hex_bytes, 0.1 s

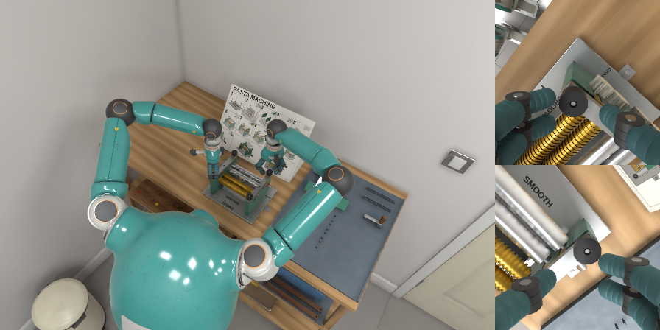R 155 1077 849, 0 100 1, 96 0 29, 33, tips 0 -26 146, 12 25 146, -12 24 146. L -68 1085 845, 1 100 0, -7 0 100, 34, tips 0 26 145, 12 -25 147, -12 -25 146. Base. Camera 1249, 5 78 63, 100 -6 0

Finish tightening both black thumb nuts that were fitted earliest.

82382285180180056BBCD8008008008008008008008008008067FE8438018066A3BB1800800800800800800800800800800800800
